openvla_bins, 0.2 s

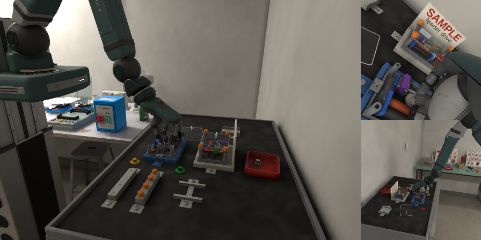R -34 67 667, 1 94 33, 92 13 -38, 0, tips 18 39 105, 19 52 108, 7 43 64. Base. Camera 315, 1 -94 -33

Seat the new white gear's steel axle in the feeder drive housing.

128 127 127 128 128 128 0 128 128 128 128 128 128 128 129 128 128 128 128
